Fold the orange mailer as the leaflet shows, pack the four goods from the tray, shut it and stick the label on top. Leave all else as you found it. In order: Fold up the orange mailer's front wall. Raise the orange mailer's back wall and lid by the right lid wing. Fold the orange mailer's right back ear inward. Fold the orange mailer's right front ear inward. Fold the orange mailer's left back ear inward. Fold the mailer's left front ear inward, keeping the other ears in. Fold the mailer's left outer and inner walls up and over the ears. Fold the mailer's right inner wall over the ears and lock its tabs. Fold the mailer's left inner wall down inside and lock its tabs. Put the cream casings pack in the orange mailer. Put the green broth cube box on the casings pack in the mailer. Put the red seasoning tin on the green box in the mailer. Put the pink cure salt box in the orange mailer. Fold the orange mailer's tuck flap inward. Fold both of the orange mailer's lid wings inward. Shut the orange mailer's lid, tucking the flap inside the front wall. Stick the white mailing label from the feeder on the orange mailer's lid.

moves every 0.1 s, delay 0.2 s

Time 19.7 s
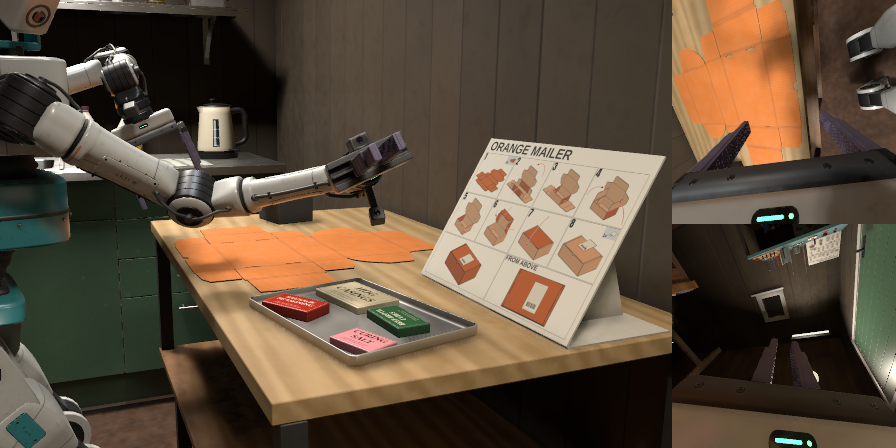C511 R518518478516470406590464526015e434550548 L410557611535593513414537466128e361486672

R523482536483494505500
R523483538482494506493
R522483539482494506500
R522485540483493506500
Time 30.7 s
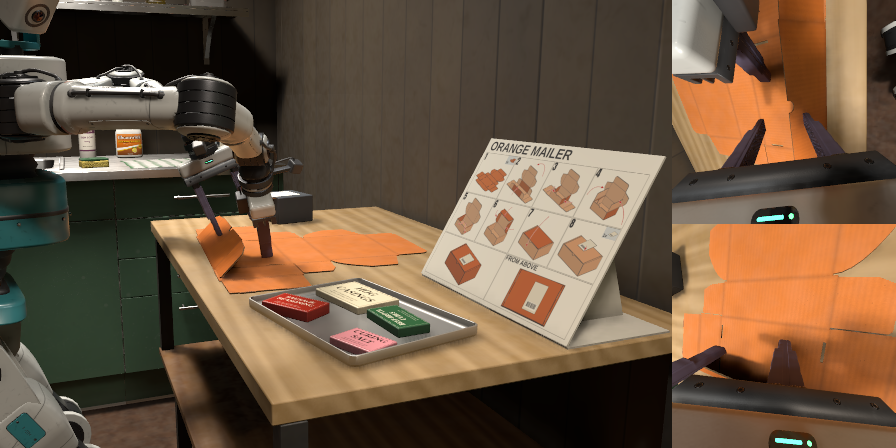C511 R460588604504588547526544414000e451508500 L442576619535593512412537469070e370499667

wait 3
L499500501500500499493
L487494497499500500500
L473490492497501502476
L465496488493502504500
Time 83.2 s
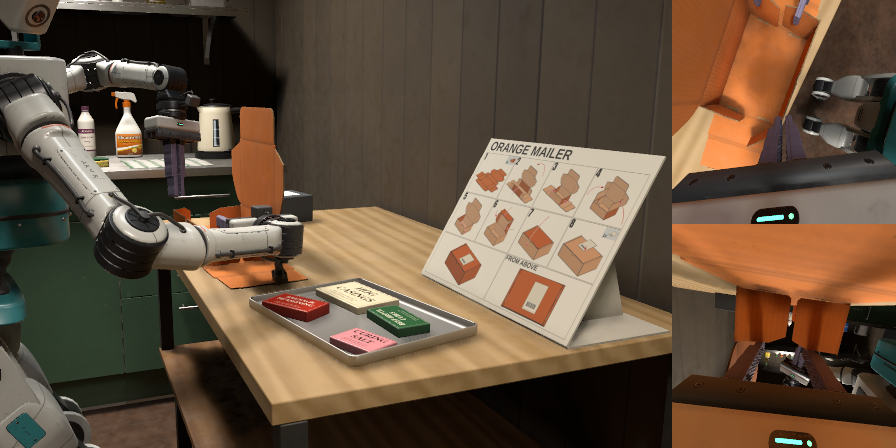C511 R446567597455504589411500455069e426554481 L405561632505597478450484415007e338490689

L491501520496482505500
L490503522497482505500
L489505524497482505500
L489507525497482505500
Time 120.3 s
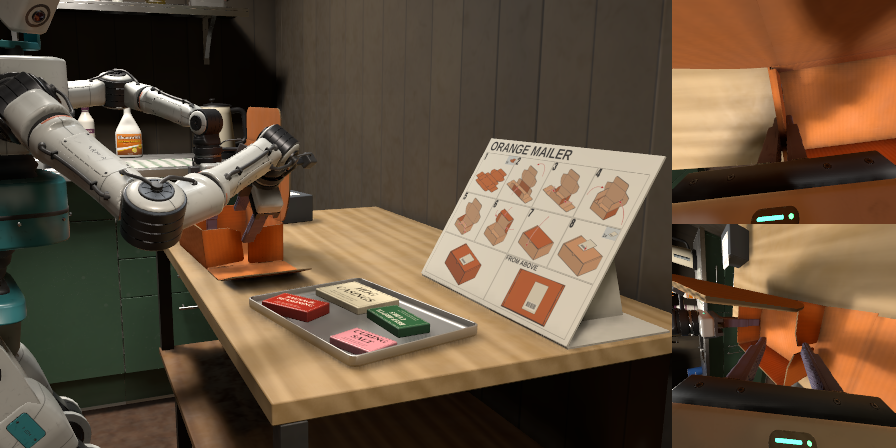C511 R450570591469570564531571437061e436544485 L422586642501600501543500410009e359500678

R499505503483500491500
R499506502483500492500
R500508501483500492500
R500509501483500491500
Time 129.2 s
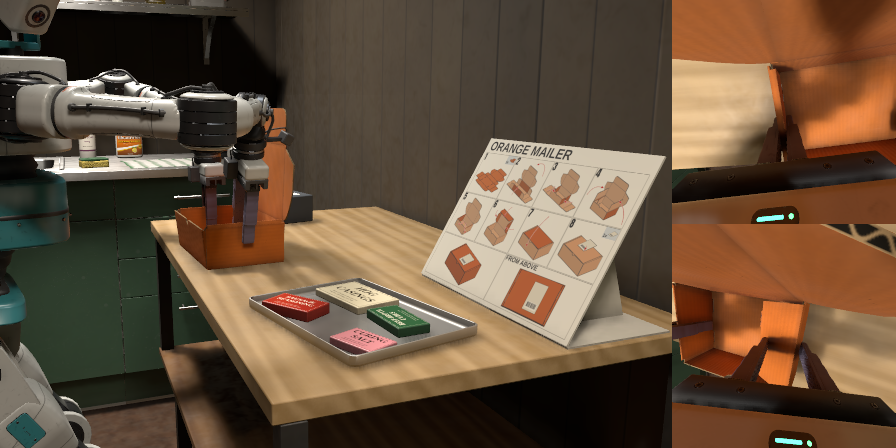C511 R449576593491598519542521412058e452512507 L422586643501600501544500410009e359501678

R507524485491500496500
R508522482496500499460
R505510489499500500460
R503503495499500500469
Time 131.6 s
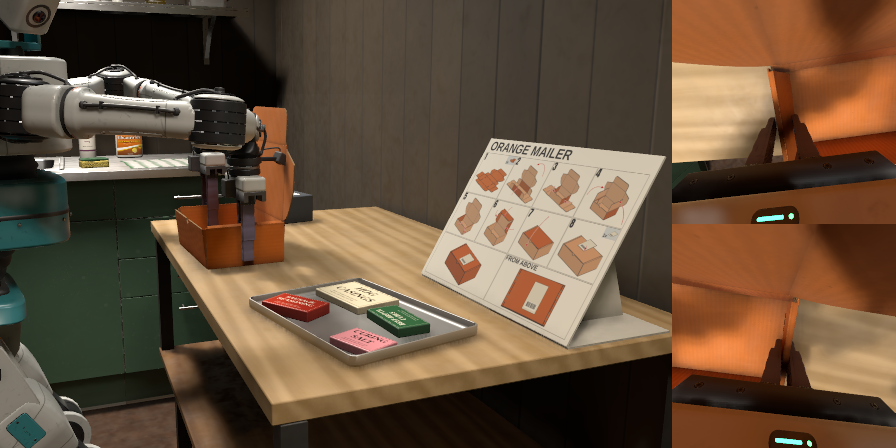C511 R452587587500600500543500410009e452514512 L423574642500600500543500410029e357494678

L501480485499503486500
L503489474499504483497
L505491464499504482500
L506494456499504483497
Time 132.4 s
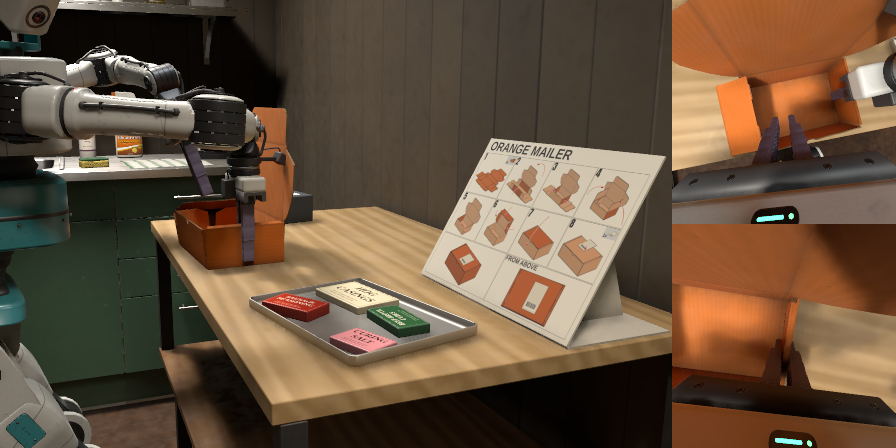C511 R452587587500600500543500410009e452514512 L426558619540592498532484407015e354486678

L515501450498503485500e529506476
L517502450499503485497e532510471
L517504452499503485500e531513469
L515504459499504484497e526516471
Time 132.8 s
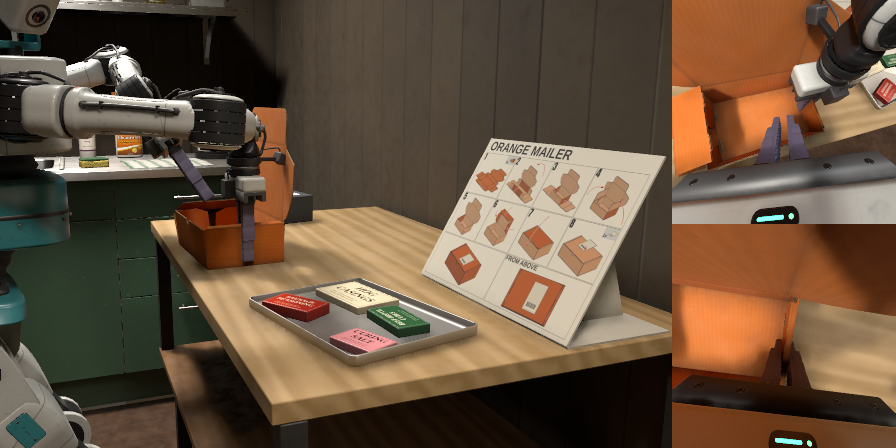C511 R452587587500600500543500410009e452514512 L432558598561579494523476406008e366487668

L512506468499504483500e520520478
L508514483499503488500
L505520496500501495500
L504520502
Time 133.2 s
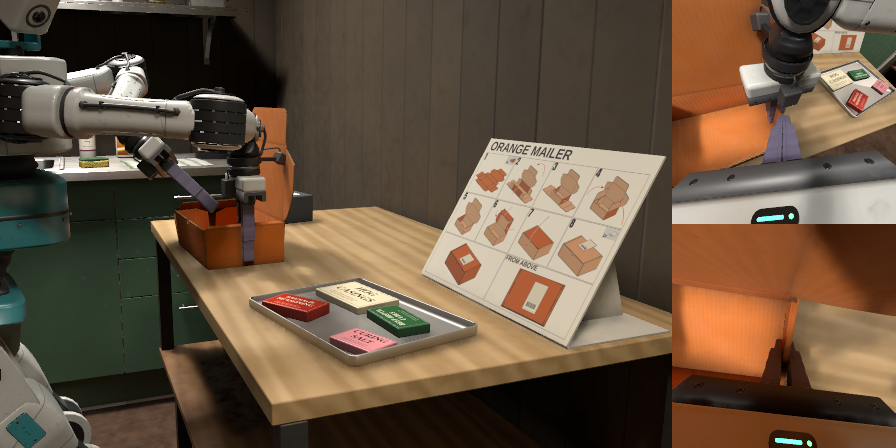C511 R452587587500600500543500410009e452514512 L438561581577563490511471405000e375495658

L502517502
L502519502
L502524503e502512499
L503525502e503510496
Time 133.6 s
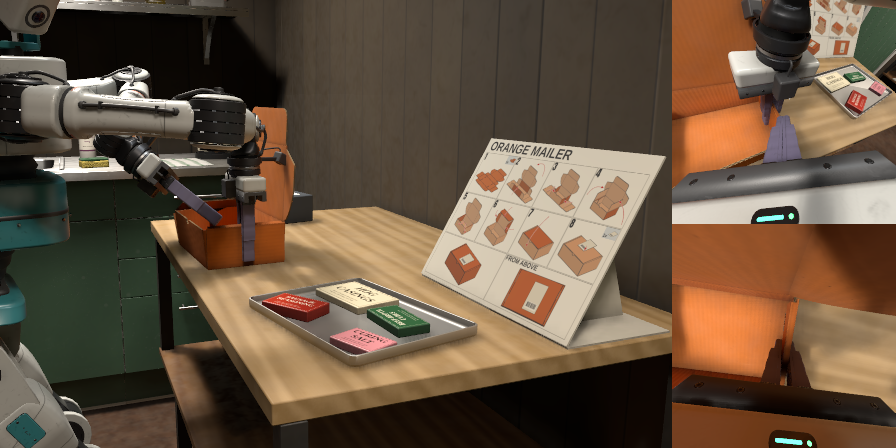C511 R452587587500600500544500410009e452514512 L439566581580559489510470405000e376500658

R499500500 Le503507496
hold
hold
hold
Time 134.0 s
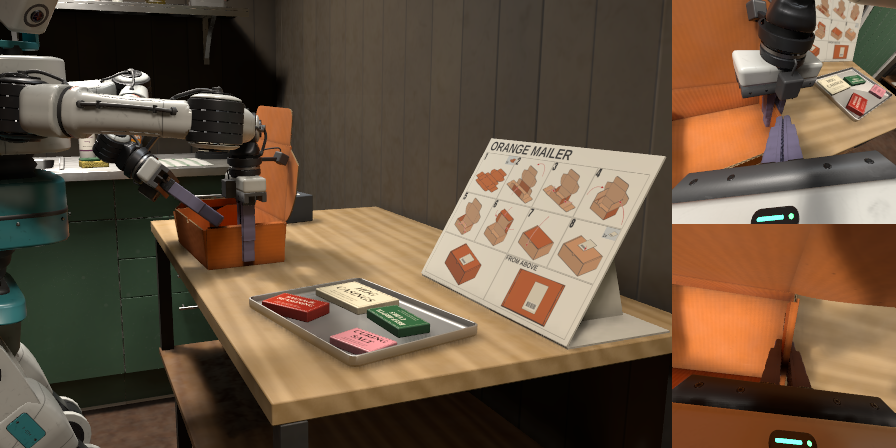C511 R452587587500600501543501410009e452514511 L440566582582557490509470405002e376501658

R499500500499500500508
hold
R499500501
L499523501
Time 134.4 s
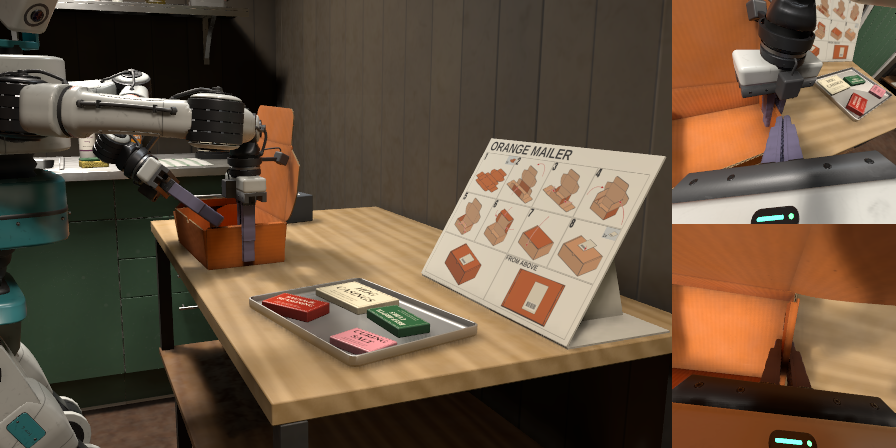C511 R452587587500600501543501410009e452514511 L440567582582557490509469405002e376501658

hold
R499500501499500500520 L499523500501500506495
hold
hold
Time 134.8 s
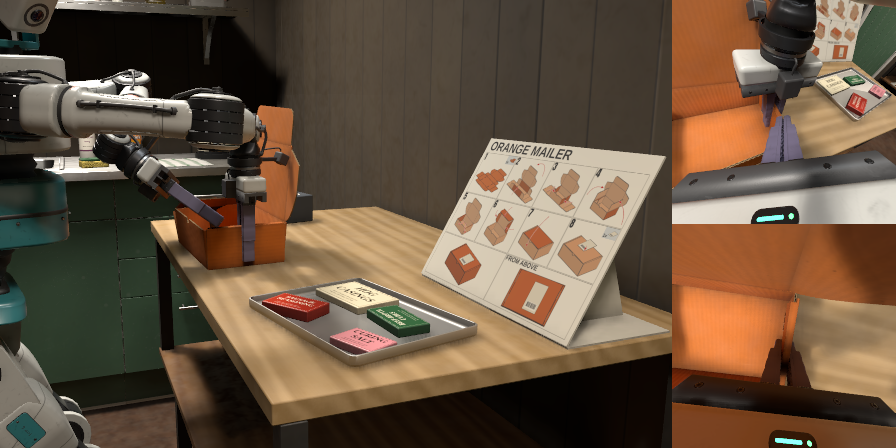C511 R451587587500600501543501410019e452514512 L440567581582557489509469405002e376502658

R502501500 L498522503501500507500
L498512501
L497498500501499506500
L497487499501499506500e499482497
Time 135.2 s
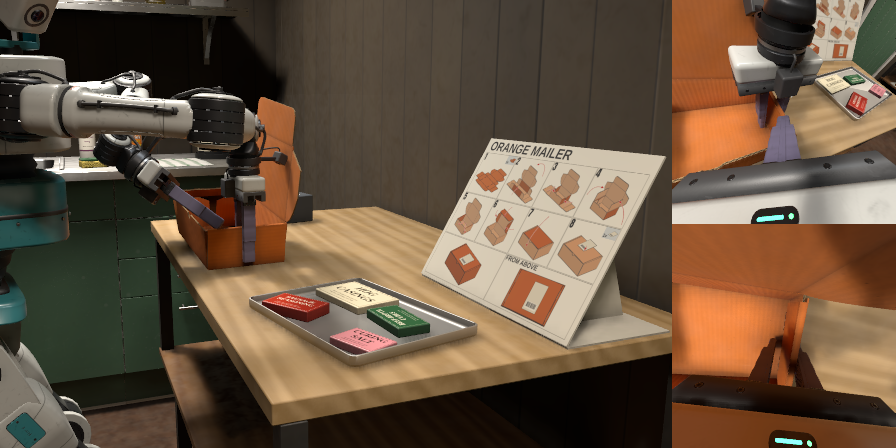C511 R451587587500600500543500410029e452514512 L440568581581557489509469405000e376502658

L498479500500498507500e497476498
L494479510498498511500e489476509
L490483523496498514500e479478524
L485487533496498515500
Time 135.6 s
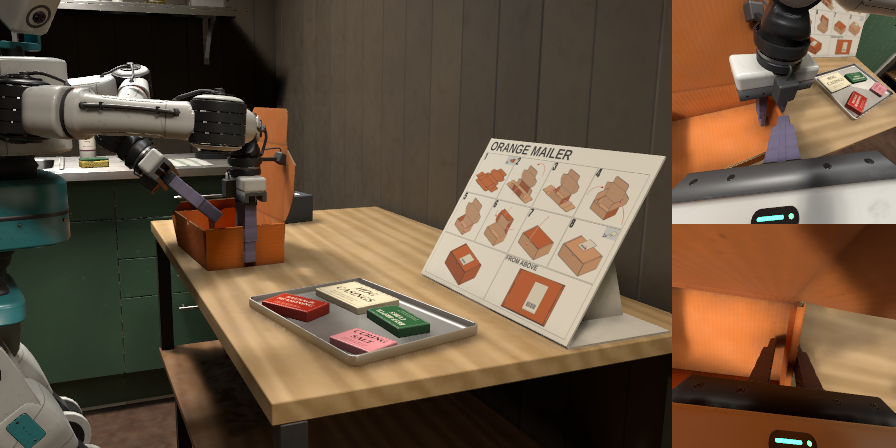C511 R452587587500600500543500410029e452514512 L439562581575565491514470406000e374494659

L482490539496498514500
L481493543496498513500
L481495545497498511500e462494532
L482497544498499510500e463496528
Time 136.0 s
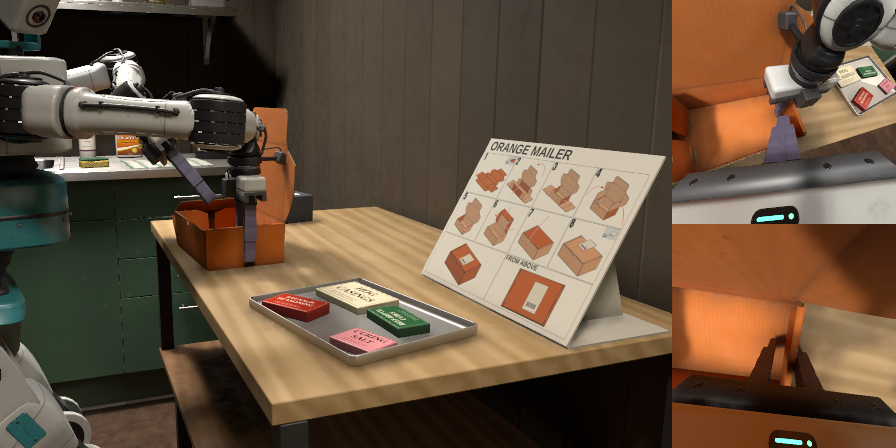C511 R452587587500600500543500410029e452514512 L432556596561579488524468408000e360488674

L483499541498499509500e466502524
L487500532498499507500e474503517
L493501518499499504500
L498501507
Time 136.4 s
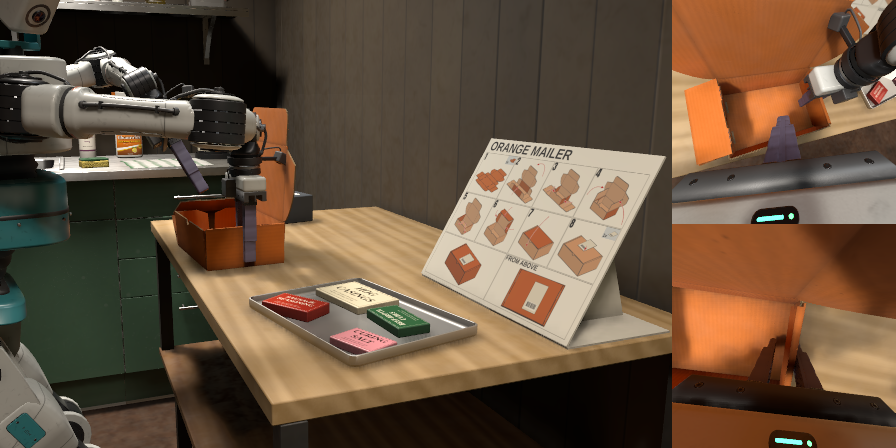C511 R452587587500600500543500410029e452514512 L424555615549586486530468410000e345488685

L499501502
hold
hold
hold
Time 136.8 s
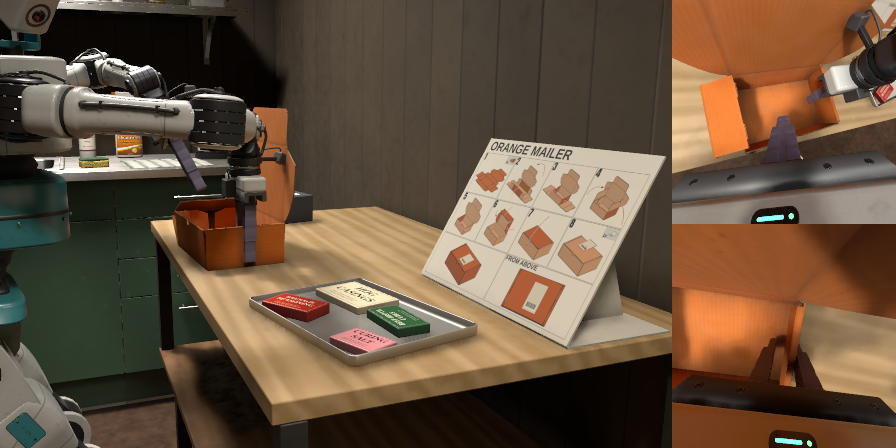C511 R452587587500600500543500410029e452514512 L423555618548587485531468410000e344488685

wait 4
R501500496500499499500 L503494519493501501510
R502500492500498499470 L505489539486503501513
R501500495 L503490547482503500500
L499496544482503500524
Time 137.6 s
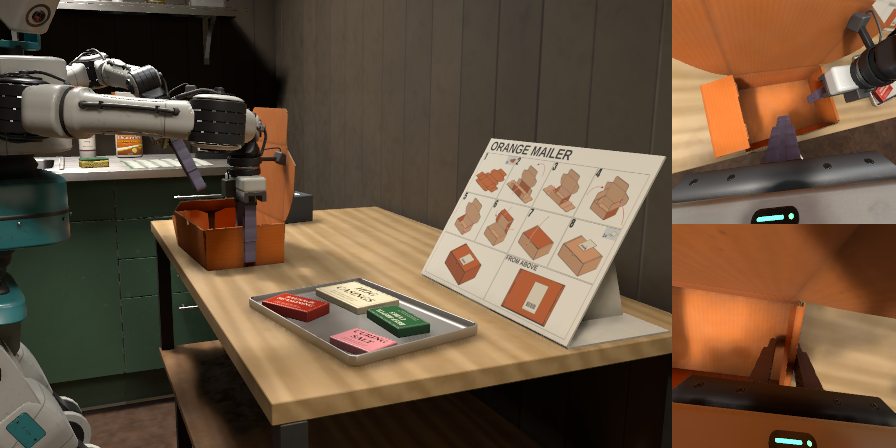C511 R452587586501600500544500410029e452513510 L424553623546586479530463412000e335492690

L493502542483503500500
L488507542483503500512
L485514541483503500500
L485520538483504500520
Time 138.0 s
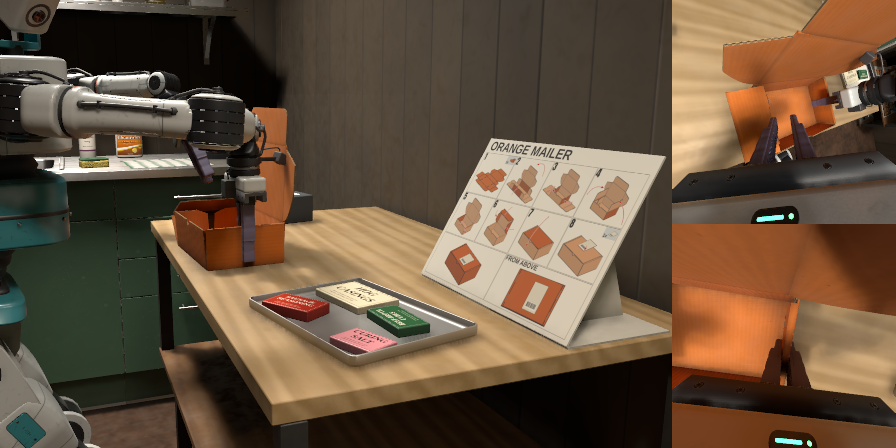C511 R452587585501600501545500411009e452514510 L422552642545577455527440424034e319505696

L489525528483504500500e491522500
L494529516483503500536
L500537502484503501500
L504539492486503501493
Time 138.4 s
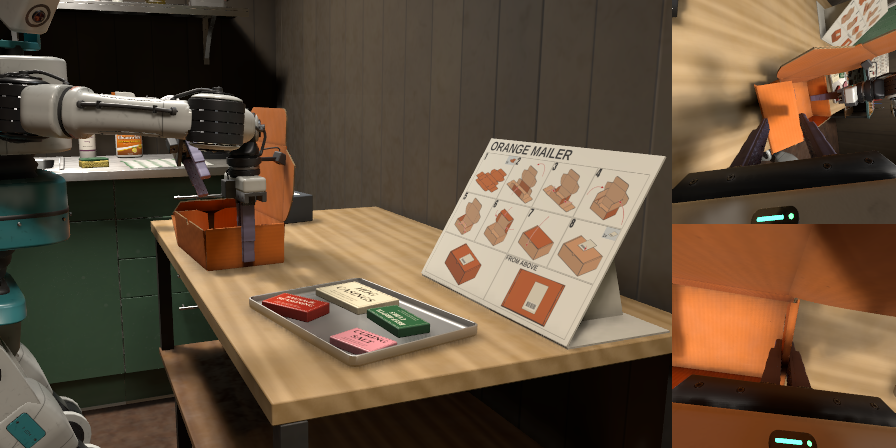C511 R452587585501600501545500411009e452514510 L416562657542562434523422442066e314516696

L509523481495501502500
L513503474504500503470
L514493472512500506500e517481500
L513493476515500508468e520472500
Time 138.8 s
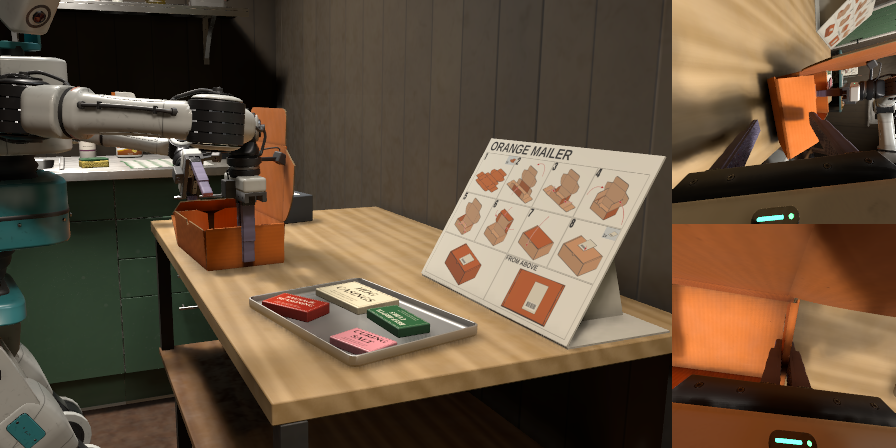C511 R452587585501600500545500411009e452514510 L419573652538553424524415453092e320523695

L511494479516500508500
L509498482516500508469
L508500484516500508500
L507502486516500508500
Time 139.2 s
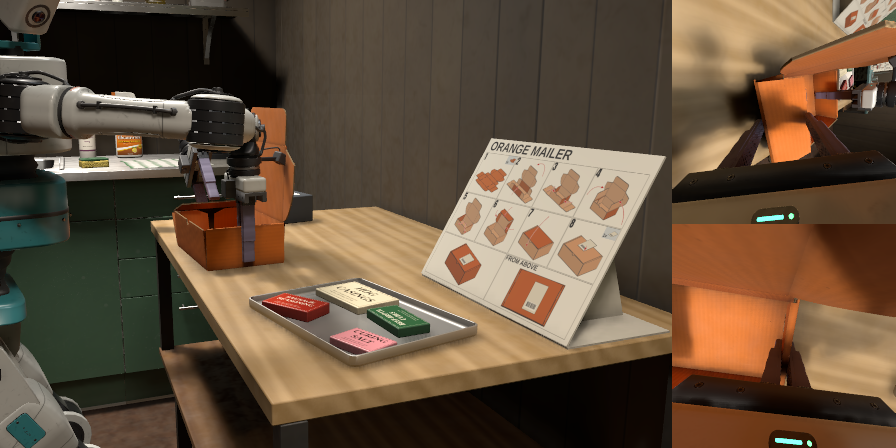C511 R452587585501600501545500411009e452514510 L424571641531572438532431435059e331511694

L505504490516500507500
L503505494516500507500
L501507497516500508500
L501509498515500508497e528481482
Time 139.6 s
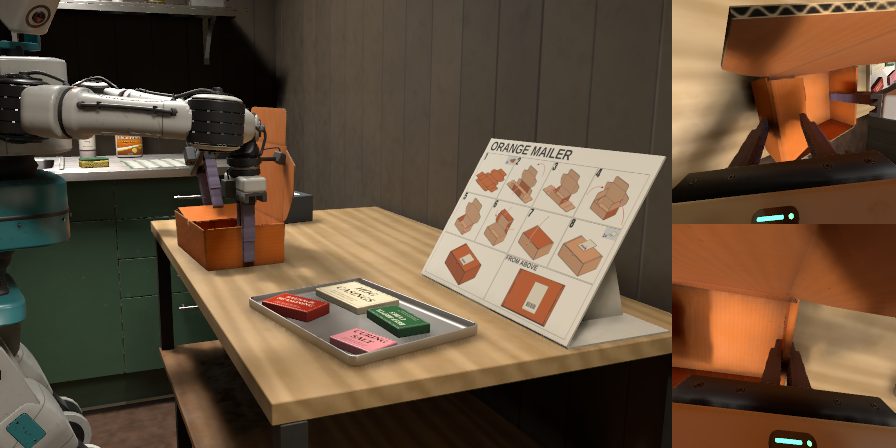C511 R452587585501600500545500411009e452514510 L427572636521588458539453421059e343502689

R500500500500500501500 L501512498515500508500
L501515499515500508492
L500519499515500508500
L500521499514500507497
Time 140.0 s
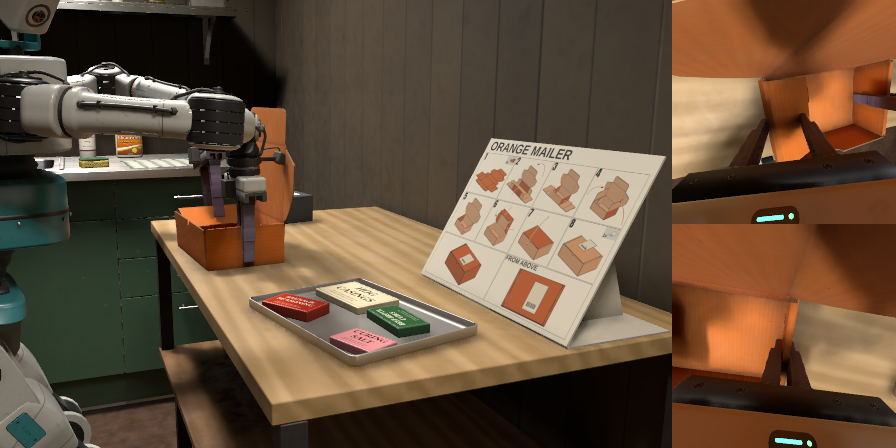C511 R452587585501600500545500411009e452514510 L427576636510598481544479413052e356495680

L495522509510500505500
L491523517505500502500
L492515515
L496505506500500500500
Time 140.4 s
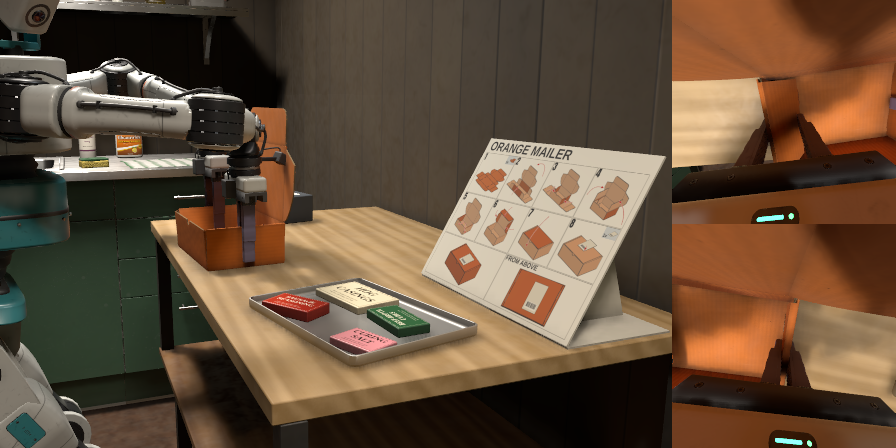C511 R452587585501600501545500411009e452514510 L426584639500600500545500411048e362496675

hold
L500500500500500501460
L500500500500500500460
L500500500500500500460
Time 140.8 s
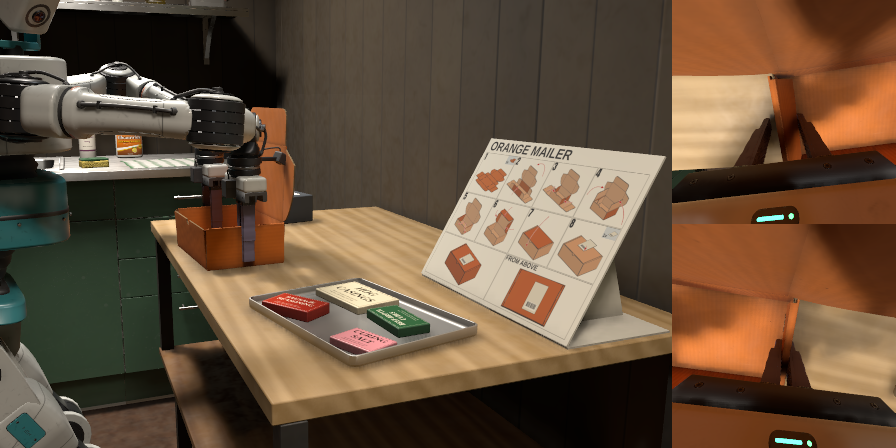C511 R452587585500600501545500411009e452514510 L424587641500600500545500411049e361496675

L500500500500500500461e501496498
hold
R500501500
L500499500500500500500
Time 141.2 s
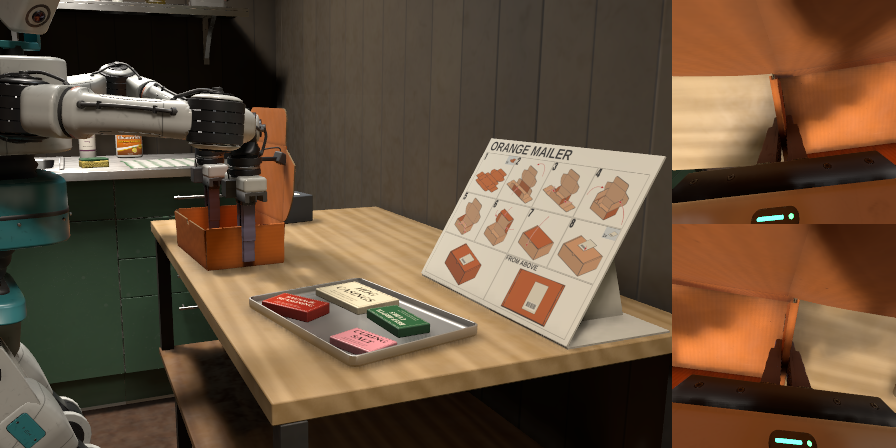C511 R452587585500600501545500411009e452514510 L424587641500600500545500411009e361495675

hold
hold
R500501500500500500521 L500500500500500500508
hold
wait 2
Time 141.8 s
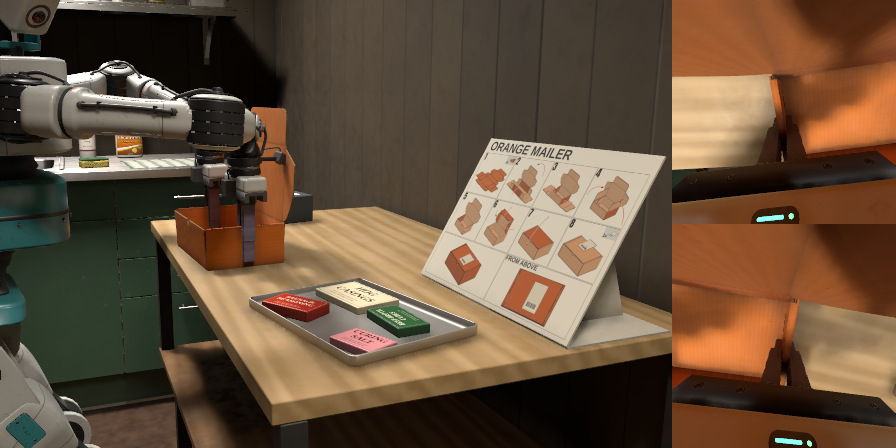C511 R452587585500600501545500411009e452514510 L424587641500600501545501411008e361495675

hold
hold
R500496500e500495500
R500477500e501485500
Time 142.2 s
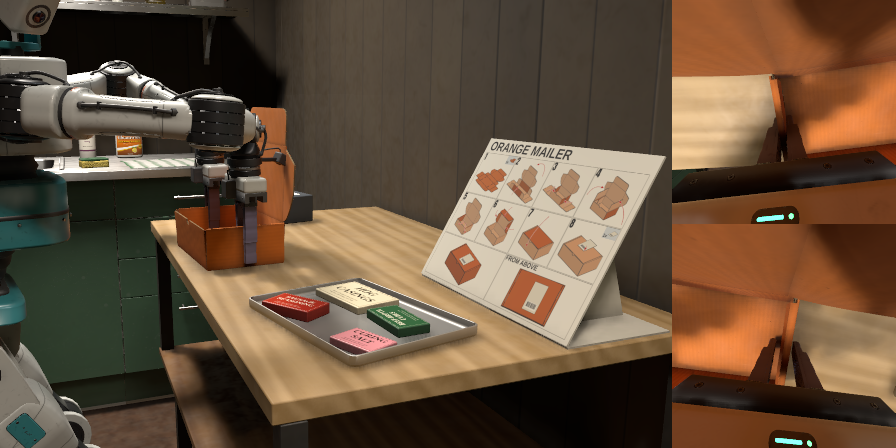C511 R452587585500600500545500411030e452514510 L424587641500600501545501411009e361495675

R500458500500500500497
R499449500
R499449501500500500500
R495464504505499496500
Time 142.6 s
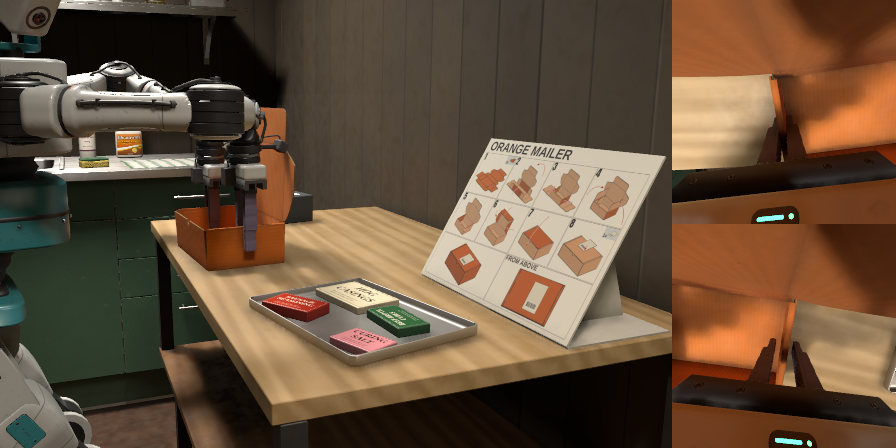C511 R452575585501600501545500411030e452506510 L424587641500600501545501411009e361495675

R488480509511497492500
R479489516514496490497
R472491523515496490500
R467494529515496490497
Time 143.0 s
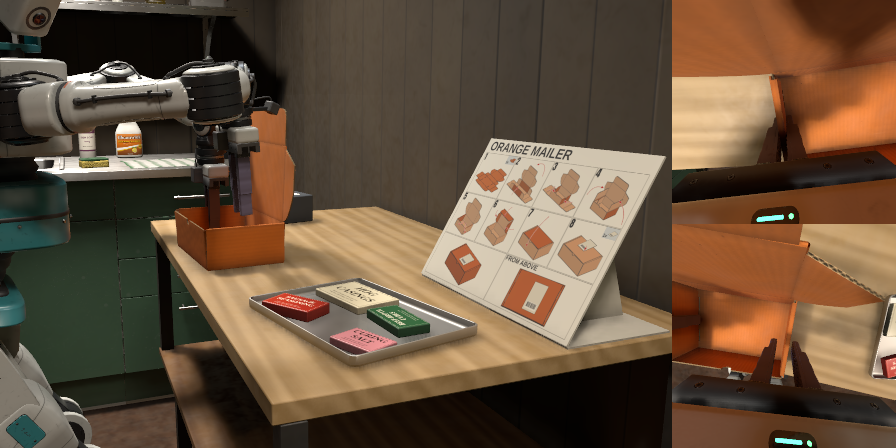C511 R448561588509599512548506412024e451503506 L424587641500600501545501411009e361495675

R464496532514496490500e503497516
R465497533514496491497
R468499535514496491500
R469501538514496491497
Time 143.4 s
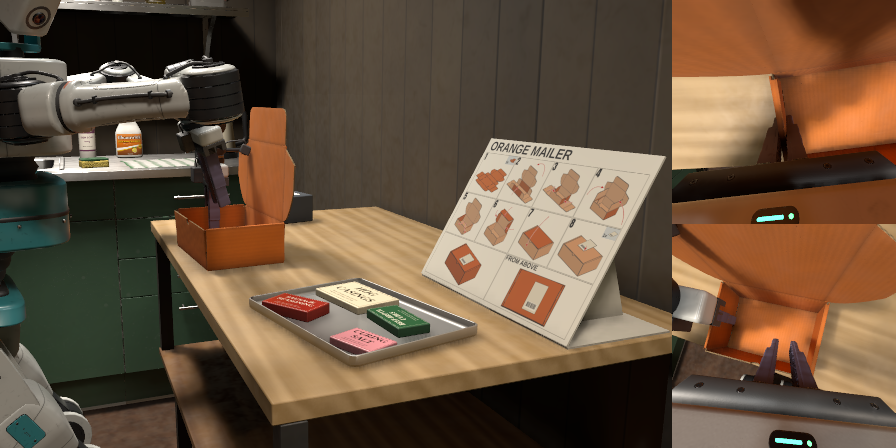C511 R434558601523592533555516418018e452502512 L424587641500600501545501411009e362495675

R470501542513497491500
R471501543513497492497e494505549
R472503542513497492500
R476503538513496491497
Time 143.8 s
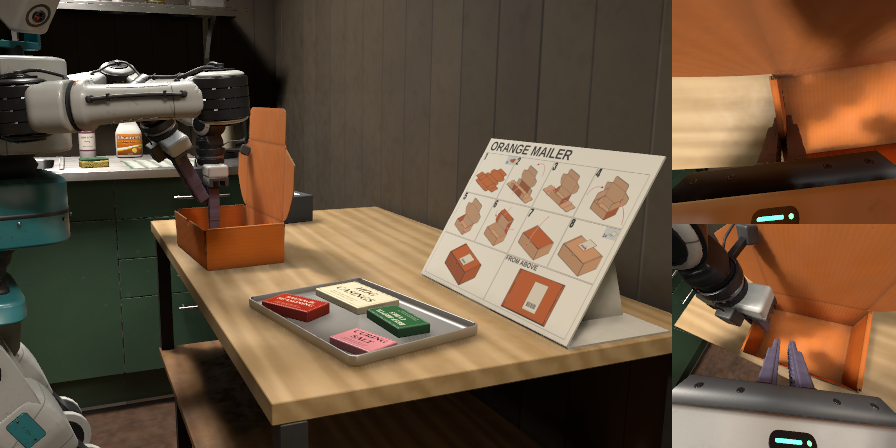C511 R421559618532579552561524425012e451505532 L424587641500600501545501411009e362495675

R481506530513496491500
R490514517509497493497
R499521507505499497500e498516504
R503521502502500499500e500512499
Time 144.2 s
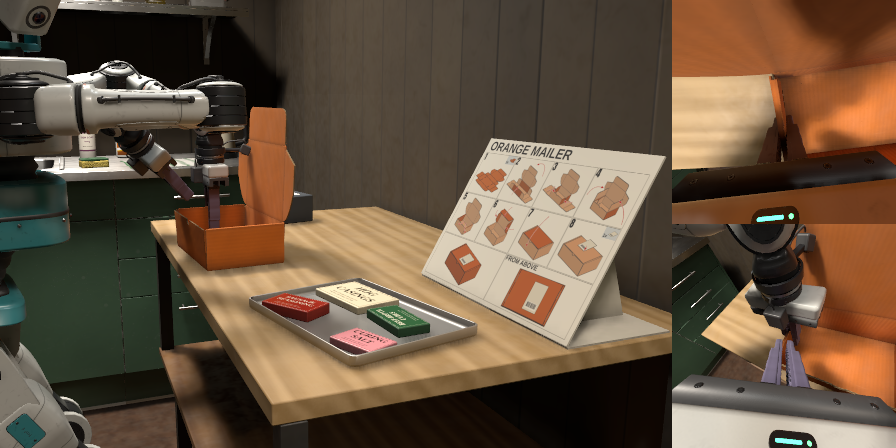C511 R411561633538564567569529433000e447512547 L424587641500600501545501411009e361495675

R503517500e500510498
R503519500e500510498
R503524500e500509499
R504524500 L500499499500500500508
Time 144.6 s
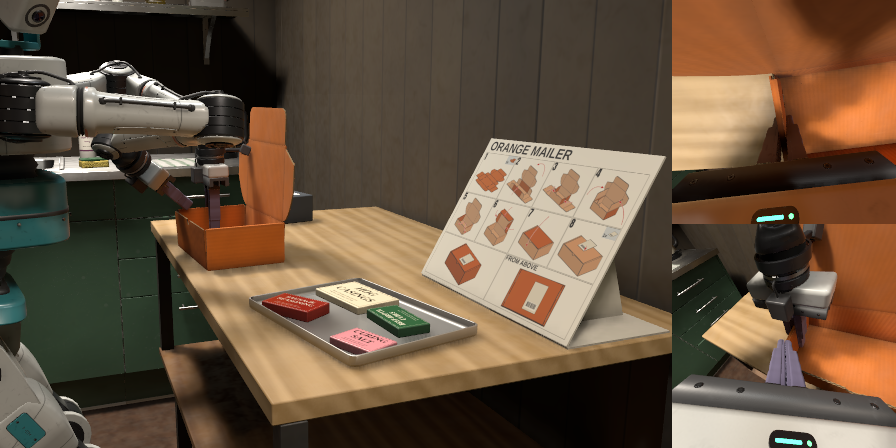C511 R411566634540559570570531435000e447515546 L424587641501600500545500411009e361495675

hold
hold
hold
hold
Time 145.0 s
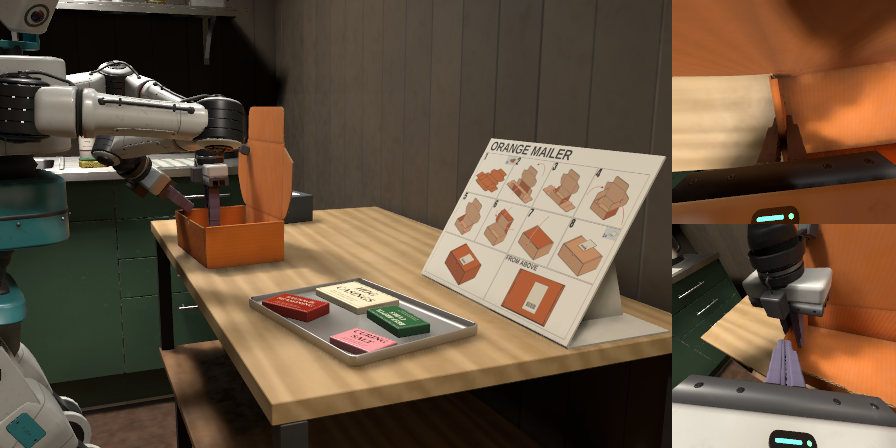C511 R412567634540557571570531436000e447516546 L424587641501600499545499411009e361496676

L500499499501500501500
hold
hold
L500499499501500501520
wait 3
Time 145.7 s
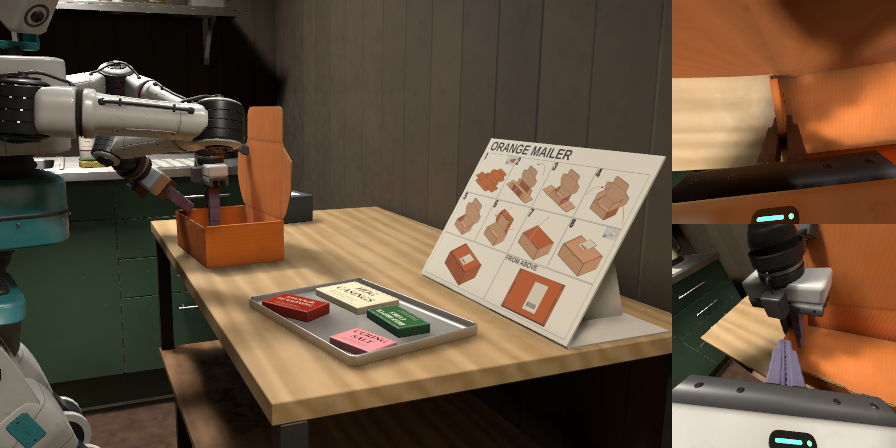C511 R412567634540557572570532436000e447516546 L424587642501600500545499411010e361495676

R501520499494500502495
hold
R501512496 L502501501
R499499495
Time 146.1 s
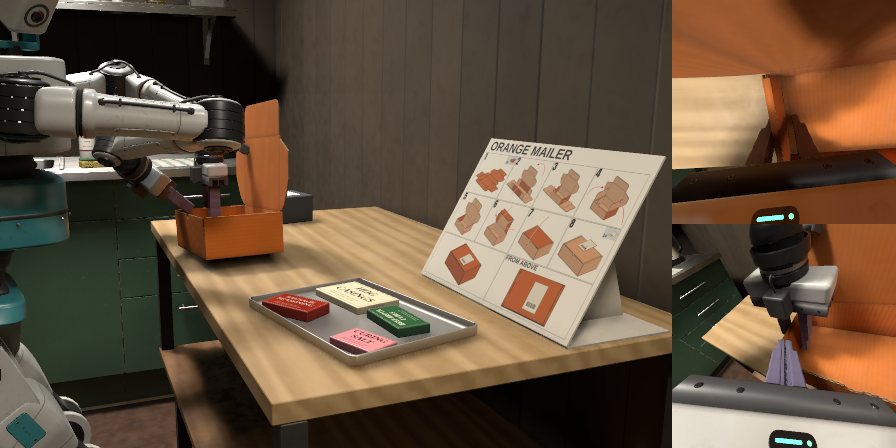C511 R412568635540557572570532436001e447516546 L424586641500600500545500411030e361495675

R499489495494501503500 L501489500
R499481497494501505500 L499467500
R504480489493502508500e506479487 L499452500500500500496
R512484478491502511500e510479471 L499452500e496486500
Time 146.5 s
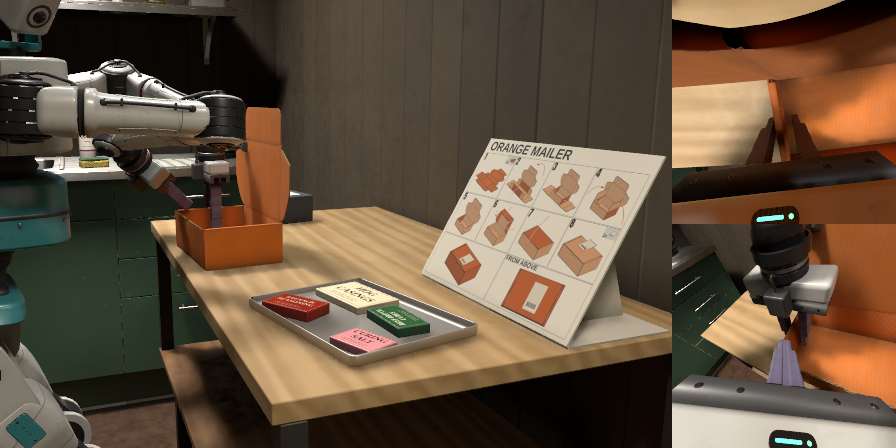C511 R411563633538564567568531433000e448513545 L424580641500600500545500411030e360492675

R517489468491502512500e512485457 L500464500e494482498
R521492462491502512500e510491448 L500480500
R523494459492501510500e507493442 L500491500
R525496458493501509500e501493442 L500498500
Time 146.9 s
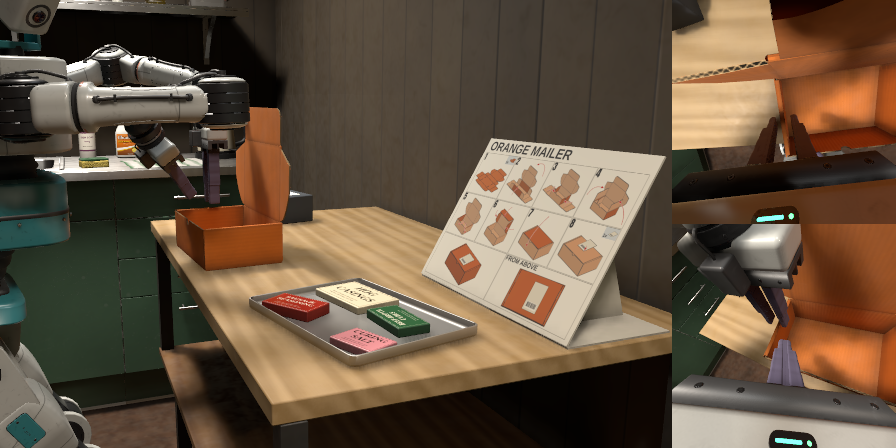C511 R418558620528577557560532427000e452506528 L424564641500600500545500411026e358484675

R524498460493502508500
R523499462494502507500
R518500470495501505500
R511501483497500503500
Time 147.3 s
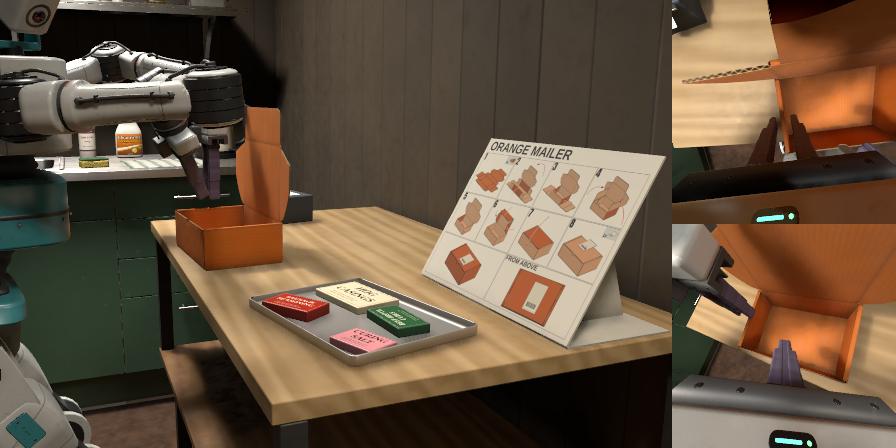C511 R428556603519585549555532423000e451504504 L424563641500600500545500411026e358484674

R505501494
hold
R500500500
hold
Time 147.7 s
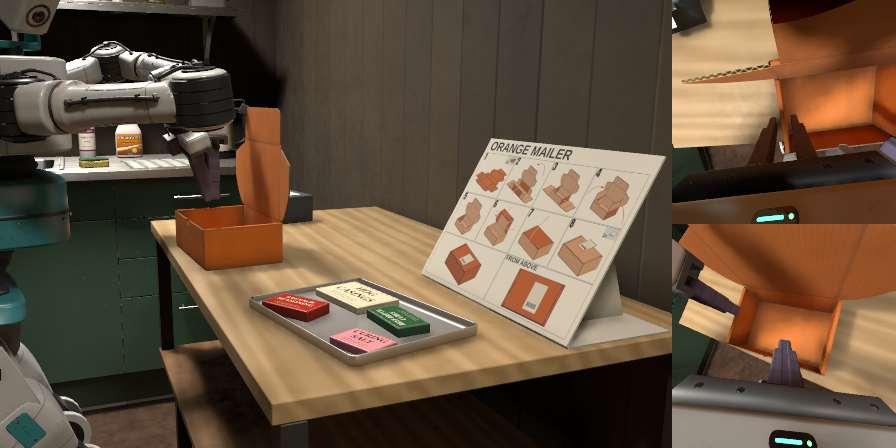C511 R431556598516587547554532422000e450505498 L424564641500600500545500411026e358484674

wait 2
R510502479499506501517 L492495511499507497497
R519505458497511501535 L485489522499514495500
R522505450497513501500 L483485526498517494500
R522506451497514502540 L485486525498517495500
